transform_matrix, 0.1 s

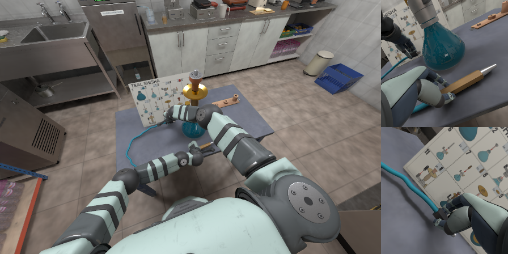R 668 -50 766, 0 7 -100, 100 7 0, 16, tips 14 24 104, 15 53 105, 4 52 105, -10 52 102. L 430 -183 739, 8 -40 -91, -98 -19 0, 8, tips 12 -23 104, 13 -49 105, 6 -38 53, -8 -36 47. Base. Head -19 55. Camera 124 -25 1459, 54 -19 -82, -33 -95 0
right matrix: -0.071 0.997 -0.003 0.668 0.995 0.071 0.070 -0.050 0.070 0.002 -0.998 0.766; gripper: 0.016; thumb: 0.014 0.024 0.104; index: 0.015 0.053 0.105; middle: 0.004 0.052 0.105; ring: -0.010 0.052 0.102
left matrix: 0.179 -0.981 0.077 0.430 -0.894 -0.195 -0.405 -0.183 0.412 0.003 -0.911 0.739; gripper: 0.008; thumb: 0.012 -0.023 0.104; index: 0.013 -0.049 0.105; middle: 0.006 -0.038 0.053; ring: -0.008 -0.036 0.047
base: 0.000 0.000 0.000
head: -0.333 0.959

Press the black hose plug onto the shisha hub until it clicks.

right matrix: -0.064 0.998 0.012 0.652 0.989 0.061 0.138 -0.032 0.137 0.020 -0.990 0.797; gripper: 0.001; thumb: 0.016 0.059 0.087; index: 0.017 0.032 0.096; middle: 0.004 0.040 0.099; ring: -0.010 0.047 0.100
left matrix: 0.210 -0.973 0.090 0.432 -0.887 -0.229 -0.402 -0.183 0.412 0.004 -0.911 0.742; gripper: 0.000; thumb: 0.019 -0.060 0.085; index: 0.020 -0.017 0.085; ring: -0.008 -0.036 0.046
